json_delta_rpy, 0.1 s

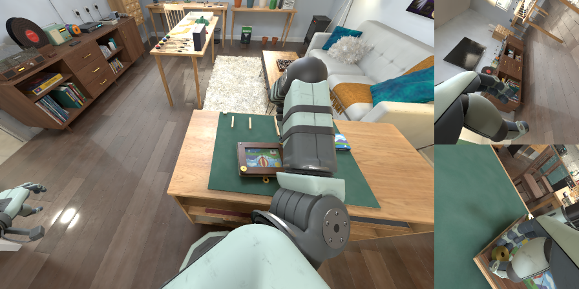R 299 -542 61, 0 -1 -100, -92 39 0, 21, tips 11 22 105, 19 55 106, 5 57 106, -8 37 46. L 524 328 156, 41 10 -91, -89 27 -37, 39, tips 12 -13 105, 20 -65 105, 5 -65 105, -8 -34 55. Base. Head -34 52. Camera 115 -41 601, 51 -34 -79, -56 -83 0

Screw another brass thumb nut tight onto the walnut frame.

{"right": {"grip": 0.28, "thumb": {"thumb_x": -0.4, "thumb_y": -1.4, "thumb_z": 0.3}, "index": {"index_x": 0.3, "index_y": 0.9, "index_z": 0.1}}, "left": {"grip": 0.50}}
